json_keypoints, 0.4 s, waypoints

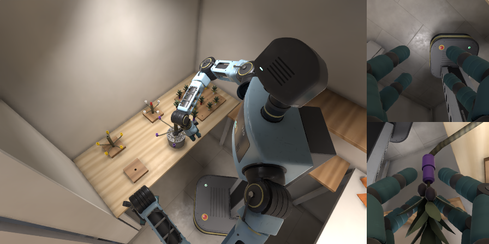R 269 -199 213, -38 -18 -91, 44 -90 0, 22, tips 19 -19 131, 19 19 131, -19 13 129, -19 -14 129. L 431 245 294, 0 0 -100, 0 -100 0, 39, tips 19 27 131, 19 -28 131, -19 -28 131, -19 28 131. Base. Camera 289 386 1201, 5 -55 -83, -99 -10 1
{"right": {"points": [314.9, -177.2, 322.1, 260.2, -180.6, 213.3, 278.7, -218.0, 213.2], "thumb": [18.8, -18.9, 131.0], "index": [18.6, 19.1, 130.9], "middle": [-18.6, 13.0, 129.4], "ring": [-18.6, -13.5, 129.3]}, "left": {"points": [430.9, 244.6, 413.9, 430.7, 215.2, 293.9, 430.7, 274.0, 293.9], "thumb": [18.6, 27.5, 131.2], "index": [18.6, -27.5, 130.9], "middle": [-18.6, -27.5, 130.9], "ring": [-18.6, 27.6, 131.2]}, "base": [0.0, 0.0, 0.000]}

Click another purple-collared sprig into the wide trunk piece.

{"right": {"points": [266.4, -214.5, 368.2, 206.3, -207.0, 259.5, 235.6, -266.2, 259.2], "thumb": [18.9, -31.6, 130.9], "index": [18.6, 31.0, 130.9], "middle": [-18.6, 30.6, 130.9], "ring": [-18.6, -30.9, 130.8]}, "left": {"points": [430.9, 244.7, 413.9, 430.8, 215.1, 293.9, 430.8, 274.2, 293.9], "thumb": [18.6, 27.9, 131.3], "index": [18.6, -27.7, 131.7], "middle": [-18.6, -27.7, 131.7], "ring": [-18.6, 27.6, 131.5]}}
